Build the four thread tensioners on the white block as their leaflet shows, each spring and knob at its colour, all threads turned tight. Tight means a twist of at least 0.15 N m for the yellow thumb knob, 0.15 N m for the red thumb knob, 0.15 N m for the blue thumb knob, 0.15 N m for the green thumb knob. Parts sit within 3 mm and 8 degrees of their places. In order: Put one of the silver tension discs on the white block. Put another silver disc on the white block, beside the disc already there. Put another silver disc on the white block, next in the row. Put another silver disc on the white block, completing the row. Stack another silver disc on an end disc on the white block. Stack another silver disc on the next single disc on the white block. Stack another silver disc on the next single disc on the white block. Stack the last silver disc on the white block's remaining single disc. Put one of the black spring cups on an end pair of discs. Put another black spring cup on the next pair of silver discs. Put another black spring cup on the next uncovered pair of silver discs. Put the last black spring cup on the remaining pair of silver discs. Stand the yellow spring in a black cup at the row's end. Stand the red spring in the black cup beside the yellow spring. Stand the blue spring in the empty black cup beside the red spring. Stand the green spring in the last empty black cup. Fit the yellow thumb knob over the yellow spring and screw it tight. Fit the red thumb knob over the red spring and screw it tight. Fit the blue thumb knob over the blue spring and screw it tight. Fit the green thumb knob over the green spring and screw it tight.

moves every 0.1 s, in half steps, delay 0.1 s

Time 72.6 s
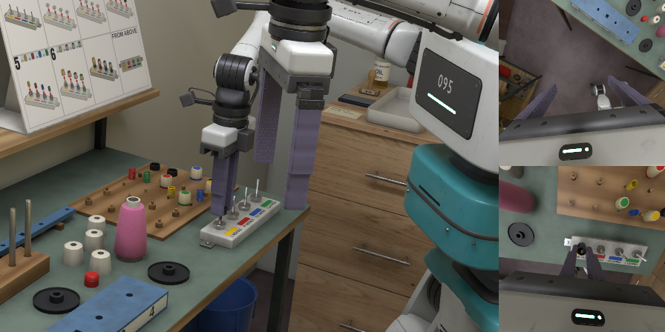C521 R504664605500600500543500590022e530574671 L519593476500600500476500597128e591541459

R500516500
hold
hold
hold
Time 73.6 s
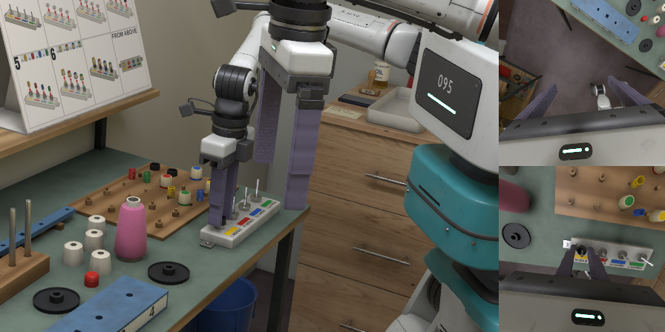C521 R504667605500600500543500590032e530575671 L519593476500600500476500597128e591541459

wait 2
R500476500
R499452504
R487446528
R476456557
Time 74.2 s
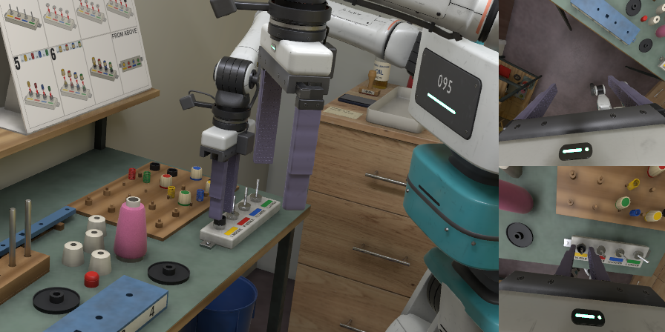C521 R503662605500600500543500590032e531573672 L519593476500600500476500597128e591541459

R466476581e538492550
R460492592
R459500597
R459500597500500500503
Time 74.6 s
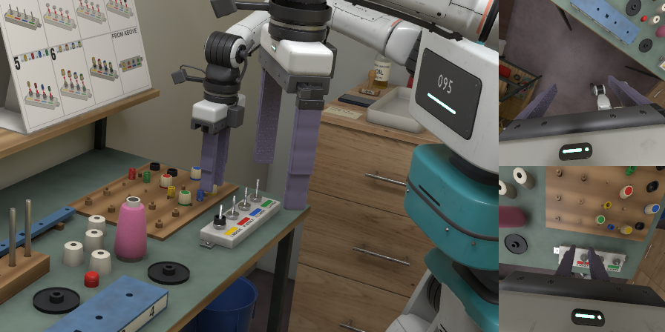C521 R497655621500600500543500590032e538572682 L519593476500600500476500597128e591541459

R459500597
R459500597
R459500597
R458500595
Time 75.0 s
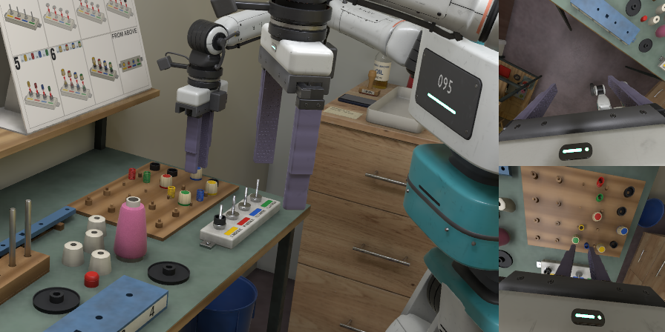C521 R488655642500600499543501590032e545576690 L519593476500600500476500597128e591541459

R459502597e510498507
R461504595
R463518585
R471538568
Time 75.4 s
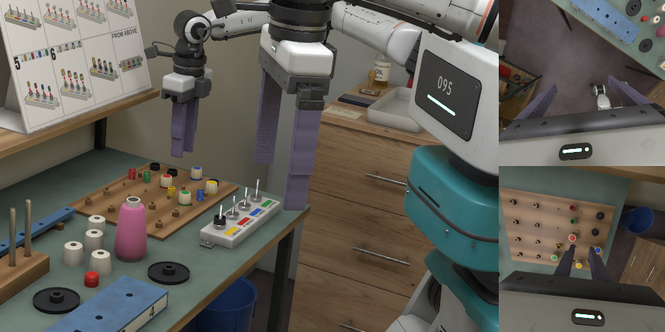C521 R478656666500600499543501590035e547577692 L519593476500600500476500597128e591541460

R482546541
R494542515
R499524502
R498508499
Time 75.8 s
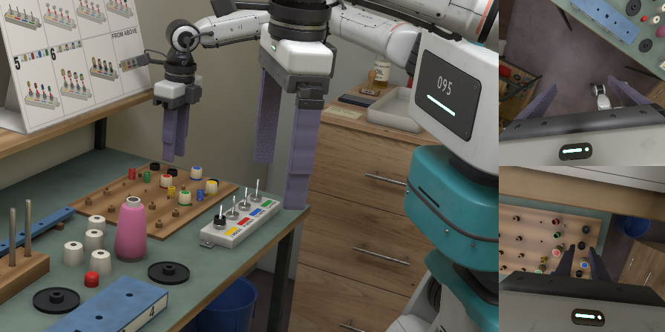C521 R475664673500600499543501590035e546579691 L519593476500600500476500597128e591541460

hold
hold
hold
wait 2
R501514498
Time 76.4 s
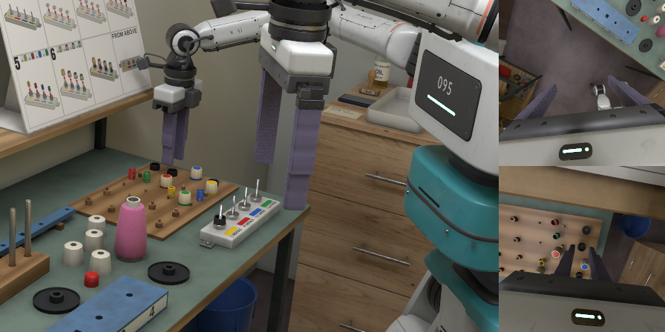C521 R475665673500600500543500590035e546580691 L519593476500600500476500597128e591541460

R501528498
R500534500
R500528500
R501516498
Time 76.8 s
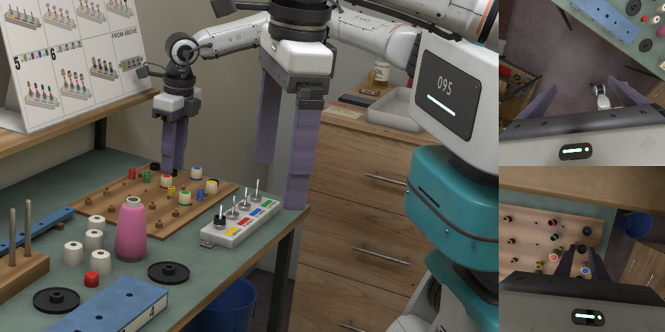C521 R475671673500600500543500590035e545581690 L519593476500600500476500597128e591541460

hold
hold
R502500501500500500465
hold
hold
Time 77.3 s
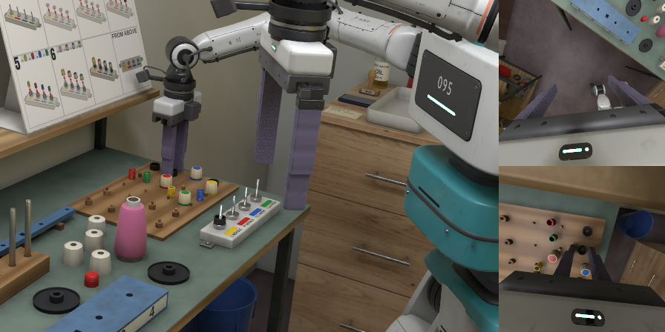C521 R475672673500600500543500590035e545582690 L519593476500600500476500597128e591541460

hold
hold
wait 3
R500474500
R500444500
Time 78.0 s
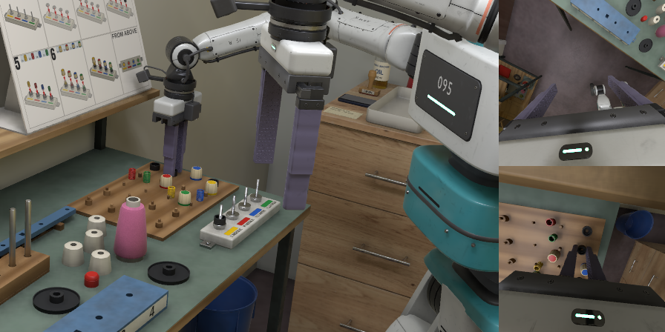C521 R475672673500600500543500590021e545582690 L519593476500600500476500597128e591541460

R502420494
R509416484
R527438456e511478508
R547470425e513486509
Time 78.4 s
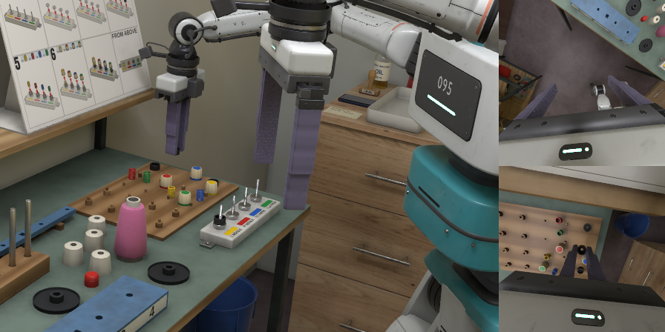C521 R477655670499600500543501590021e549577693 L519593476500600500476500597128e591541460

R556490410e510494507
R558498406e503496502
R559500405e496490495
R561500403e488490489
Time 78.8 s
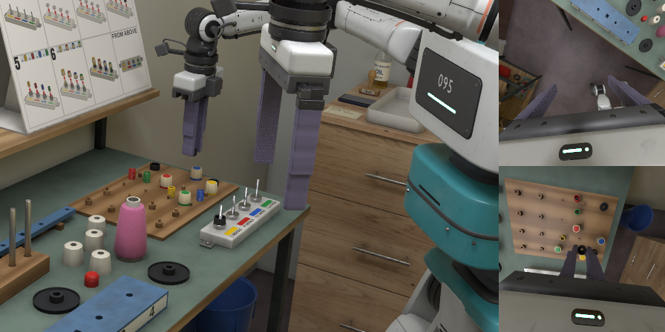C521 R489653651499600500543500590021e550575694 L519593476500600500476500597128e591541459

R561500403
R559502405
R558502406
R555502411
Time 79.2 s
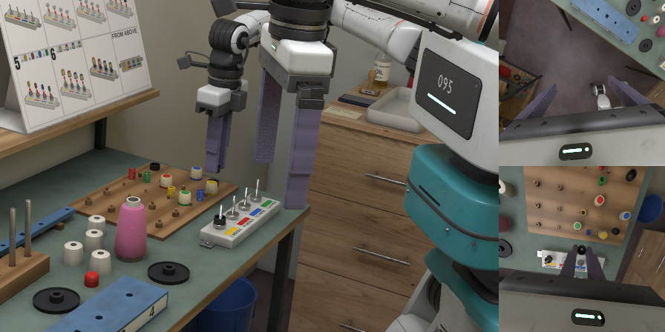C521 R502653630499600500543500590021e545573689 L519593476500600500476500597128e591541459

R542506432
R527510456
R512508479
hold
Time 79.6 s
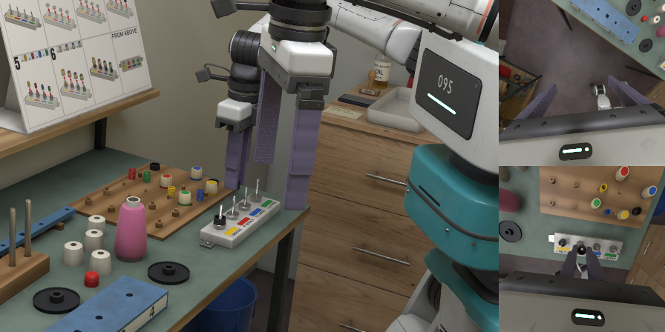C521 R510654617500600500543500590021e540573685 L519593476500600500476500597128e591541460

R500500500
hold
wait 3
R498508499
R498514499
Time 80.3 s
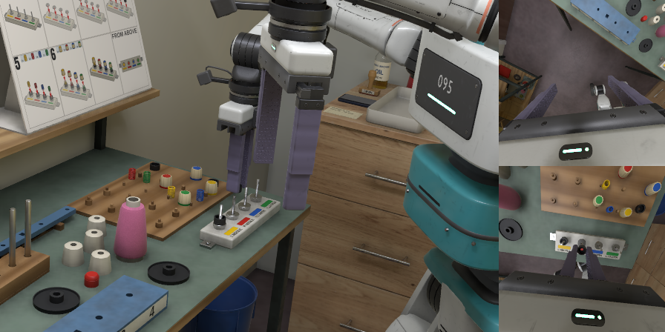C521 R510654617500600500543500590021e540573685 L519593476500600500476500597128e591541459

R498518499
R500522500e495502494
R500530500e495500494
R500538500e493508493
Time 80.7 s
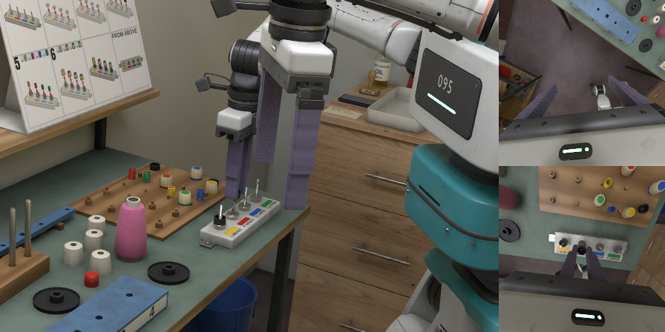C521 R510658617500600500543500590021e539574684 L519593476500600500476500597128e591541459

R500536500e495512496
R500530500e495512496
R500516500
hold
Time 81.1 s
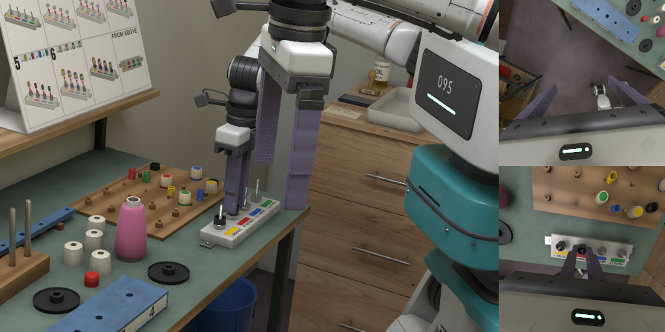C521 R510666617500600500543500590021e538576683 L519593476500600500476500597128e591541459

hold
hold
R500500500500500500511
hold
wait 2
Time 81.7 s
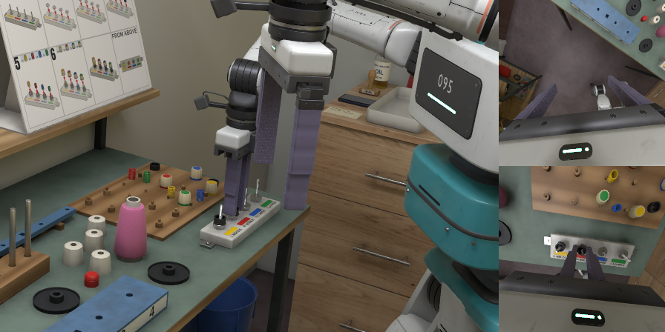C521 R510666617500600500543500590032e538576683 L519593476500600500476500597128e591541459

hold
hold
R499474502
R496450505
R480446528502500504500
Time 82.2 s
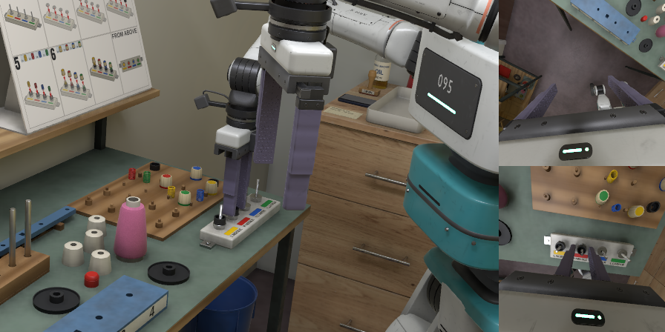C521 R509664617500600500543500590032e538575683 L519593476500600500476500597128e591541459

R461458553504500505500
R446476574505500506500
R438492586504500508500
R435500589505500511500
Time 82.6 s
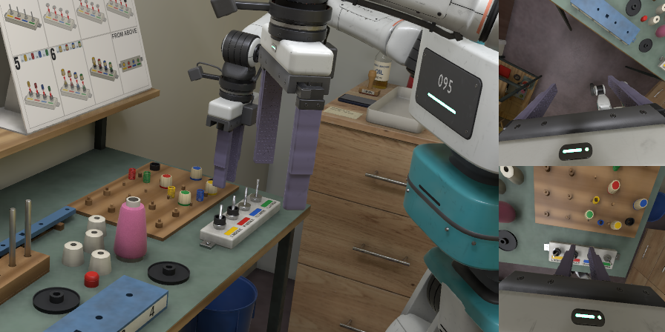C521 R502655627496600502542500591032e544574689 L519593476500600500476500597128e591541459

R435500589505500511500e526504522
R435500589506500509500
R435498589507500510500
R437500590506500512500
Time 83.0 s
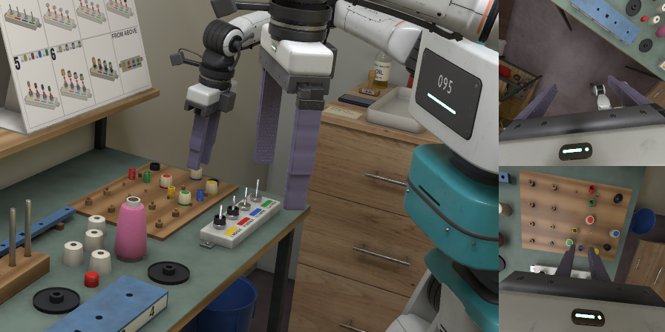C521 R488655647490599504542500591032e550576694 L519593476500600500476500597128e591541459

R435500589505500511503
R435500589505502511500
R436502585506500512500
R444518578506500509500e492500494
